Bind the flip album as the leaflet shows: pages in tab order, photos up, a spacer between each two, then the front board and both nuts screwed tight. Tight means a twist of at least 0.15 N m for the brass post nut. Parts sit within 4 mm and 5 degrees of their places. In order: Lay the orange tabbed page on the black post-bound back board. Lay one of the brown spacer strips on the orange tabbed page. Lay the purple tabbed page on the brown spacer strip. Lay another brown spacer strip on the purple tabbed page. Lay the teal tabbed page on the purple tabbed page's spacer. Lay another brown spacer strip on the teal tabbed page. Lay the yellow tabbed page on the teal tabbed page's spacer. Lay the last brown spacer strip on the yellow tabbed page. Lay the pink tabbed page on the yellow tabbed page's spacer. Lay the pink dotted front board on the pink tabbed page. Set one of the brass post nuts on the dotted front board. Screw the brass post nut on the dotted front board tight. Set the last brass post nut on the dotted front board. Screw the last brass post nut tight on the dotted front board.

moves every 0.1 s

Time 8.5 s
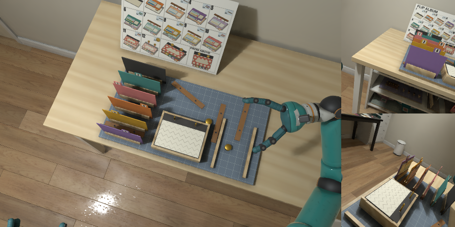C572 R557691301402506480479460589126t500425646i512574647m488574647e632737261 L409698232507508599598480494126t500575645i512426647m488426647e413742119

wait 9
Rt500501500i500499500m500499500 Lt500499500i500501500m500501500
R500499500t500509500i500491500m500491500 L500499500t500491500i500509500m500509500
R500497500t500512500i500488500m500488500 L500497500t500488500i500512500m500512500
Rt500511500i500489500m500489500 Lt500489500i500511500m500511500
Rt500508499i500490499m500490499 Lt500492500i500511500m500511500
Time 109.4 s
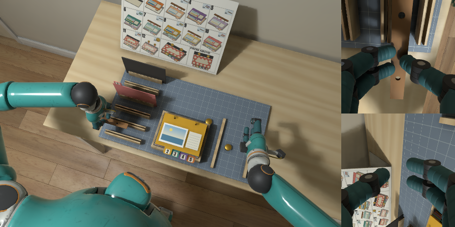C572 R562716307512564576490577437019t500482646i512517647m488517646e596651207 L440735319501600500470501405004t500510644i512489645m488489646e364679314

L538484496
L541484497
L542487496
L542490496500500499500
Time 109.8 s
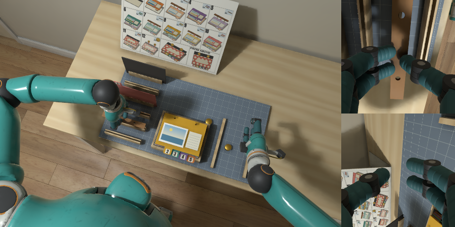C572 R562717307512564576490577437019t500482646i512517647m488517646e596651207 L455730318500600500469500405004t500510644i512489645m488489646e382680321

L542494496
L543497497
L544499497
L544500497
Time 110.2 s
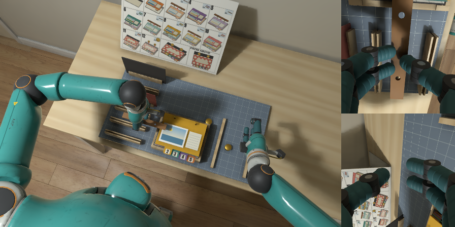C572 R562717307512564576490577437019t500482646i512517647m488517646e596651207 L475727316501600500469500405004t500510644i512489645m488489646e401680324

L544501496
L544501496
L544501497
L543501497
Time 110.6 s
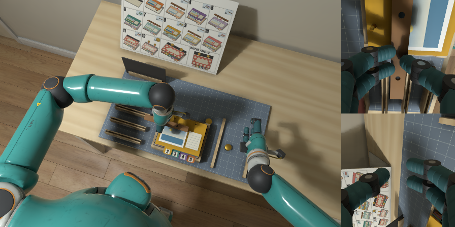C572 R562717307512564576490577437019t500482646i512517647m488517646e596651207 L495728314501600500469500405004t500510644i512489645m488489646e420680322

L539501497
L533500497500501499500
L523500498
L514500499
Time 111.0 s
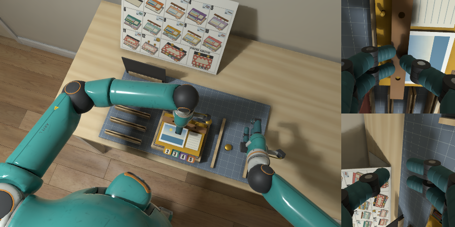C572 R562717307512564576489577437019t500482646i512517647m488517646e596651207 L509728313501600500469500405004t500510644i512489645m488489646e434678318

hold
L501500500
hold
hold
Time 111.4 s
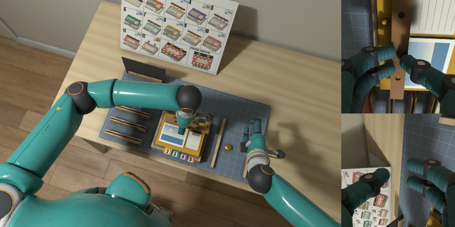C572 R562717307512564576490577437019t500482646i512517647m488517646e596651207 L510728313501600500469500405004t500510644i512489645m488489646e435678317

L500500502
L499501505
L498501508
L498501511
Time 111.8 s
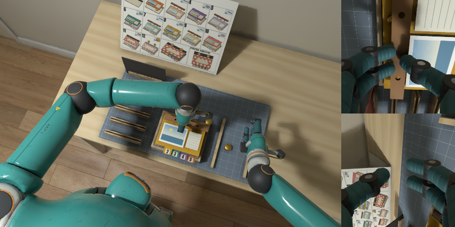C572 R562717307512564576490577437019t500482646i512517647m488517646e596651207 L510728314501600500469500405004t500510644i512489645m488489646e434678318

L498502511e498496502
L498502508
L499503505
L499504502
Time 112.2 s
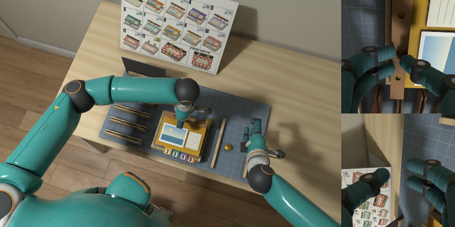C572 R562717307512564576490577437019t500482646i512517647m488517646e596651207 L509729318501600500469500405004t500510644i512489645m488489646e434677318

hold
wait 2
L500501500
hold
L500503499
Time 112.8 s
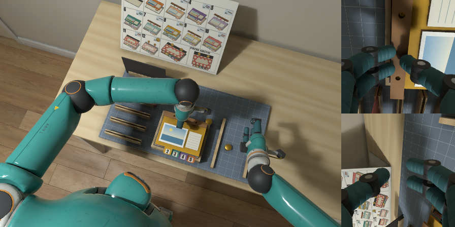C572 R562717307512564576490577437019t500482646i512517647m488517646e596651207 L509730318501600500469501405004t500510644i512489645m488489646e433678318

L501504499
L500505500
L500505500
L500505500
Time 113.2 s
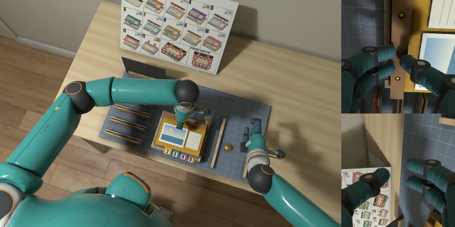C572 R562717307512564576490577437019t500482646i512517647m488517646e596651207 L509732318501600500469500405004t500510644i512489645m488489646e433679318

L500505500
L500505500
L500505500
hold
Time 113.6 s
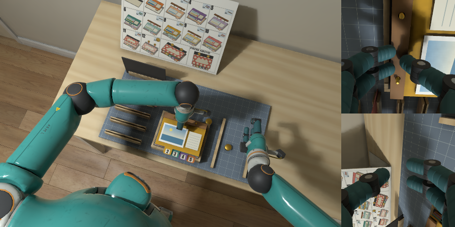C572 R562717307512564576490577437019t500482646i512517647m488517646e596651207 L509734318501600500469501405004t500510644i512489645m488489646e433680317

hold
L500500500
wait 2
Lt500499500i500501500m500501500
Lt500503501i500498501m500497501
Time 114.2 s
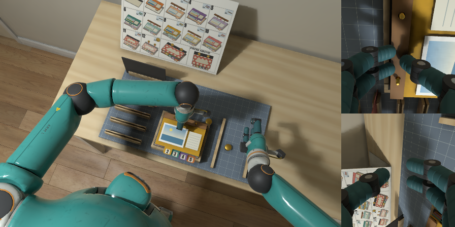C572 R562717307512564576490577437019t500482646i512517647m488517646e596651207 L509734318501600500469501405004t500510644i512489646m488489646e433680317

Lt500507501i500494501m500494501
Lt500509501i500493501m500493501
Lt500506501
hold
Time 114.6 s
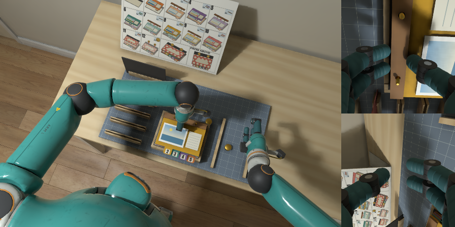C572 R562717307512564576490577437019t500482646i512517647m488517646e596651207 L509734318501600500469501405019t500518645i512483647m488483647e433680317

L500499500
L500498500
L500493500
L499485500
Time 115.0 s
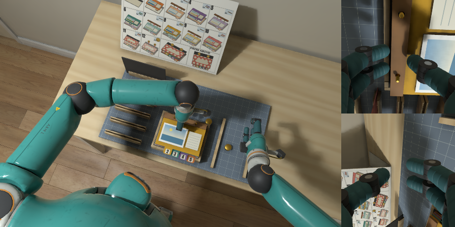C572 R562717307512564576490577437019t500482646i512517647m488517646e596651207 L509732318501600500469501405019t500519646i512482647m488482647e433680318

L495479502500500498500
L488475506501500494500
L479474510502501489500
L470474514503501485500
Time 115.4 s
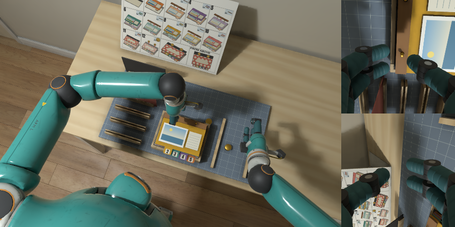C572 R562717307512564576489577437019t500482646i512517647m488517646e596651207 L503721321513599502468506405020t500519646i512482647m488482647e424677322

L464475517503501483500
L461476518502502482500
L460479518499502482500e432505499
L460483519496501483500
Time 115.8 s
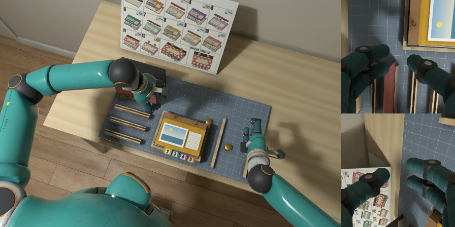C572 R562717307512564576489577437019t500482646i512517647m488517646e596651207 L487711329539592503470516406020t500519646i512482647m488482647e395679324

L459487521492501485500
L458490522489502486500
L457493523488502486500
L457496522487501487500
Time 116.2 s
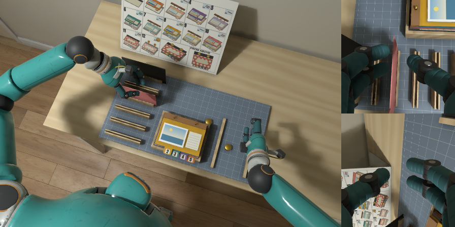C572 R562717307512564576490577437019t500482646i512517647m488517646e596651207 L469707339558581488470507405020t500519646i512482647m488482647e372683317

L459499521488501488500
L461504519491501488500
L465508517494501490500
L468511514496501492500
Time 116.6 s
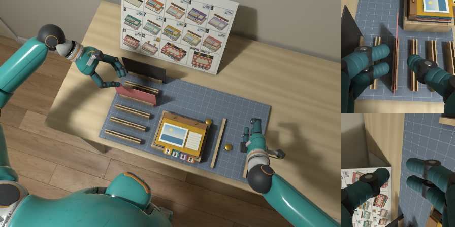C572 R562717307512564576490577437019t500482646i512517647m488517646e596651207 L453708347570568478470500405020t500519646i512482647m488482647e361688310

L475511510497500493500
L484508506498500496500
L492504504499500498500
L497502502
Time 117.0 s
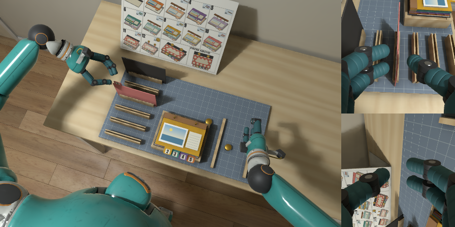C572 R562717307512564576490577437019t500482646i512517647m488517646e596651207 L447711349574563476470500405020t500519646i512482647m488482647e357690306

hold
hold
L501503499
L503506499
L505512499
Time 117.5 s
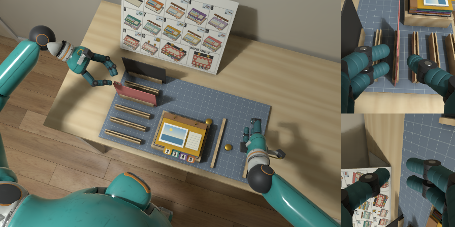C572 R562717307512564576490577437019t500482646i512517647m488517646e596651207 L447712349574563477470500405020t500519646i512482647m488482647e357691306

L506516498501500499500
L506517498
L506515498
L504512498
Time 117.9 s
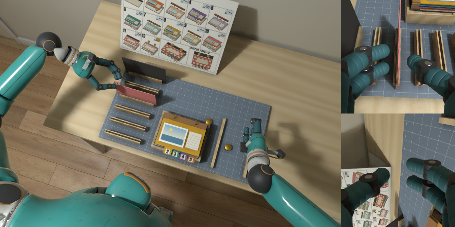C572 R562717307512564576490577437019t500482646i512517647m488517646e596651207 L449718349574563477470501405020t500519646i512482647m488482647e359695305

L503508499
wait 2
L500500500
hold
Lt500496500i500504500m500505500
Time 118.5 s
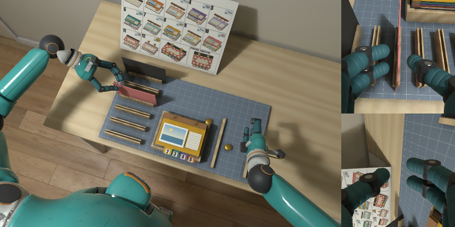C572 R562717307512564576490577437019t500482646i512517647m488517646e596651207 L450721348574563477470501405020t500519646i512482647m488482647e359696305

Lt500495500i500505500m500506500
Lt500495500i500505500
Lt500495500i500505500m500506500
Lt500495500i500505500m500506500
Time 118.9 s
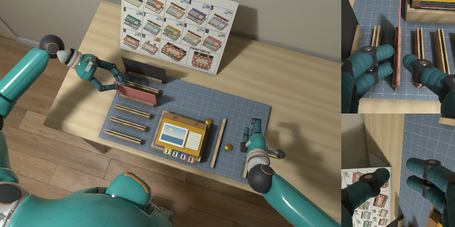C572 R562717307512564576490577437019t500482646i512517647m488517646e596651207 L450721348574563477470501405010t500514646i512487647m488488647e359696305

Lt500495500i500505500m500506500
Lt500495500i500506500m500506500
Lt500495500i500506500
Lt500491496i500507497m500508496
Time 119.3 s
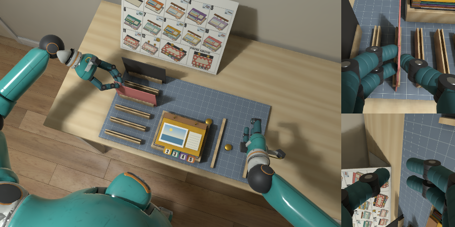C572 R562717307512564576490577437019t500482646i512517647m488517646e596651207 L450721348574563477470501405000t500509646i512493647m488493648e359696305

Lt500481489i500513492m500515491
Lt500474483i500519488m500521487
Lt500476484
L500500500t500476485i500520490m500522489
hold
Li500519490
Rt500496500i500504500m500504500 L500499500
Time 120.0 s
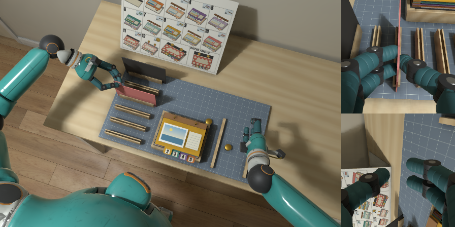C572 R562717307512564576490577437019t500482646i512517647m488517646e596651207 L450721348574563477470501405000t500507645i512494646m488494646e359696305

Rt500493500i500507500m500507500 L500495500
Rt500494500m500506500 L501488500
L504479499501500499500
L509471497502500499500
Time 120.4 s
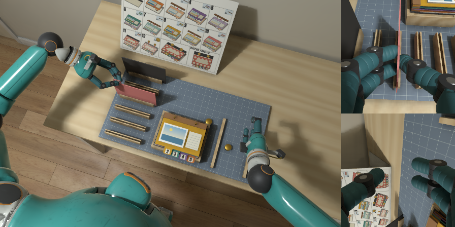C572 R562717307512564576490577437031t500475646i512524647m488523647e596651207 L451716348575563478470502405000t500507645i512494646m488494646e359694306

L520468493505500498500
L531469489508500497500
L537473483511500496500
L539477478513500495500e506495505
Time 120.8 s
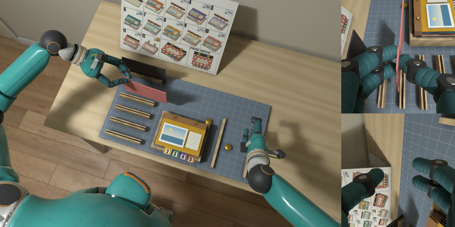C572 R562717307512564576490577437032t500475646i512524647m488524647e596651207 L463703343577562485470514406000t500507645i512494646m488494646e361691309

L537483471515500495500e504498503
L534489466516499494500
L533497460517499493500
L531499457518500493500
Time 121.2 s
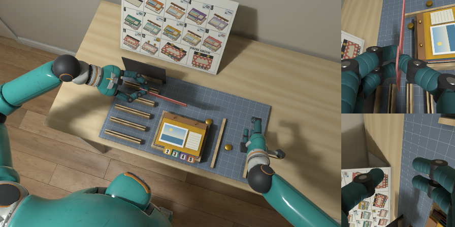C572 R562717307512564576489577437032t500475646i512524647m488524647e596651207 L478698329582557500473538412000t500507645i512494646m488494647e363692309

L528502458519500493500
L524505464519499493500
L519510473518499493500
L513514481518500493500
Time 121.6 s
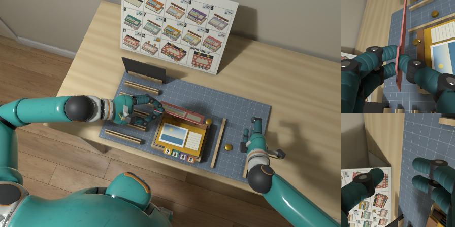C572 R562717307512564576489577437032t500475646i512524647m488524647e596651207 L489700313588546514479563425000t500507645i512494646m488494647e368702307

L507517486519500493500
L502519489519499494500
L500521488519499494500
L500521486519499493500
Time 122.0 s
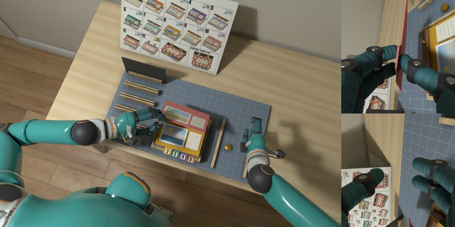C572 R562717307512564576490577437032t500475646i512524647m488524647e596651207 L491707308591531526487583446000t500507645i512494646m488494647e367716295

L498522485519499493500
L497523485519499494500
L496524484519499494500
L495524482518499494500
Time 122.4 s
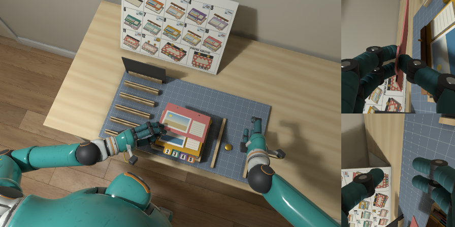C572 R562717307512564576490577437032t500475646i512524647m488524647e596651207 L490716301593513534497596471000t500507645i512494646m488494647e363729275

L494523480518499494500
L494521479517499495500
L495516484513500496500
L497510490508500497500
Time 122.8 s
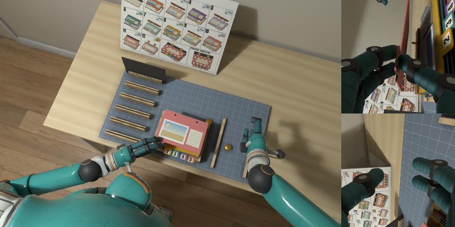C572 R562717307512564576490577437032t500475646i512524647m488524647e596651207 L487724293593497537505600495000t500507645i512494646m488494647e361735252

L498505495
L499502499501500500500
hold
Li500519490m500522487
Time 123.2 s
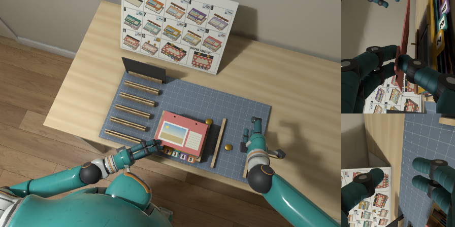C572 R562717307512564576490577437032t500475646i512524647m488524647e596651207 L487725292593495537506600498000t500507645i512494646m488494647e361735249

L500500500
L500501500500500499500
L500503501499499498500
L500504501499499498500
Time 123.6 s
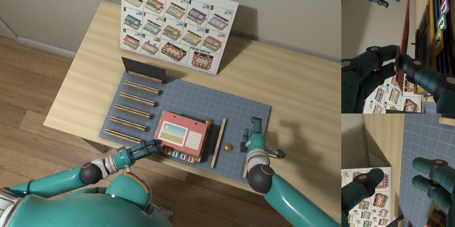C572 R562717307512564576490577437032t500475646i512524647m488524647e596651207 L487726292593494537507600498000t500507645i512494646m488495646e361736247

L501504501499499497500
L501506501499499497500
L500506501
L500505501500499499500
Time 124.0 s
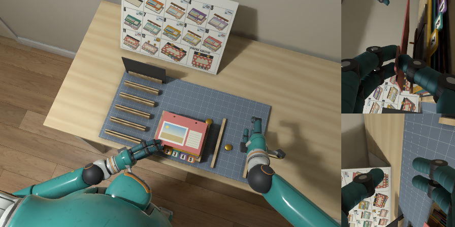C572 R562717307512564576489577437032t500475646i512524647m488524647e596651207 L487728293592491538511599496000t500507645i512494646m488495646e363737243

L500505501
L500505501
L500505500
L500505500
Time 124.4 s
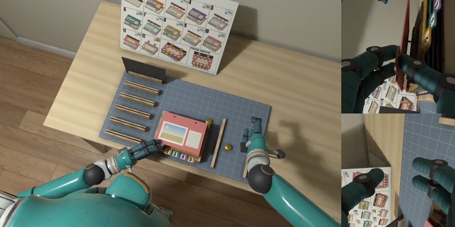C572 R562717307512564576490577437032t500475646i512524647m488524647e596651207 L487730293592491539512599497000t500507645i512494646m488495646e364737241

L500505500
L500504500
L500503500
hold
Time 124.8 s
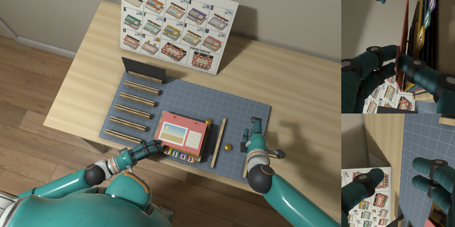C572 R562717307512564576490577437032t500475646i512524647m488524647e596651207 L487732293592491539512599497000t500507645i512494646m488494646e364738240

hold
hold
Lt500487494i500510496m500512495
Lt500500499i500501500m500501500
Lt500502500i500499500m500499500
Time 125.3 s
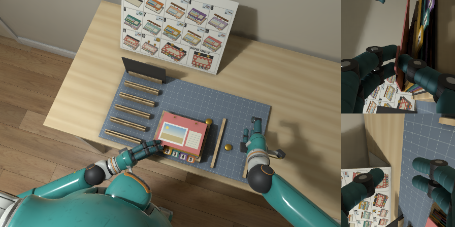C572 R562717307512564576490577437032t500475646i512524647m488524647e596651207 L487732293592491539511599497000t500508645i512493647m488494647e364738240

Lt500502500i500497500m500498500
Lt500503499i500496499m500496499
Lt500508500i500492500m500490499
Lt500510500i500492500m500490499
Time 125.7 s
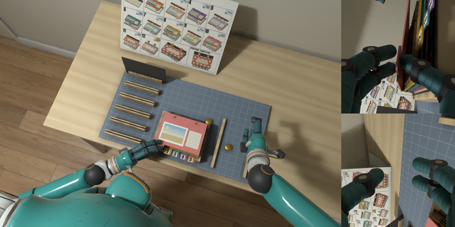C572 R562717307512564576490577437032t500475646i512524647m488524647e596651207 L487732293592491539511599497006t500512645i512489646m488489646e364738240

Lt500507501
Lt500504501m500496501
L500501500t500504501i500498500
Lt500504501
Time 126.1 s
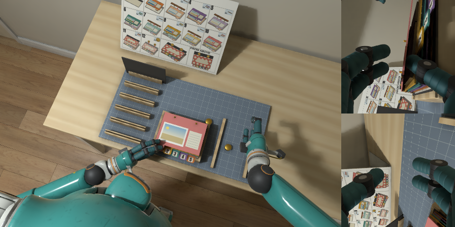C572 R562717307512564576490577437032t500475646i512524647m488524647e596651207 L487732293592491539512599497018t500517645i512483646m488482647e364738240

L500501500t500505501
L499502498500501500500
L498505495500503500500t500504501
L498506493500505500500t500502501
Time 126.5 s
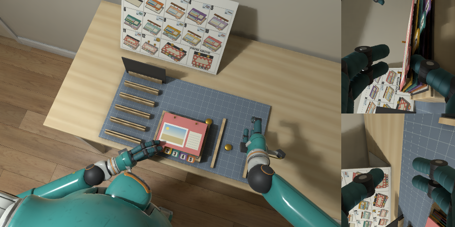C572 R562717307512564576489577437032t500475646i512524647m488524647e596651207 L486733292592491537511599496023t500522646i512482646m488481647e363737240

L498503492500507500500t500498500
L497501492500508500500
L496499493500509499500
L497498493499509500500
